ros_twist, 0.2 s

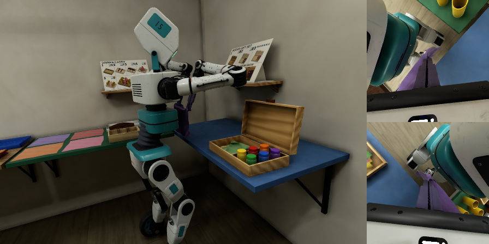R 219 -95 1049, -35 11 -93, -52 80 29, 2. L 245 81 1050, -36 -1 -93, 74 61 -29, 2. Base. Camera -398 -1081 1234, 49 84 -23, 85 -51 -8

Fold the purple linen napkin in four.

right_twist: {linear: {x: -0.049, y: 0.006, z: -0.094}, angular: {x: 0.02, y: 0.03, z: 0.00}}
right_gripper: {position: 0.000}
left_twist: {linear: {x: -0.044, y: 0.004, z: -0.100}, angular: {x: 0.01, y: 0.04, z: 0.02}}
left_gripper: {position: 0.000}
cmd_vel: {linear: {x: 0.000, y: 0.000}, angular: {z: 0.00}}
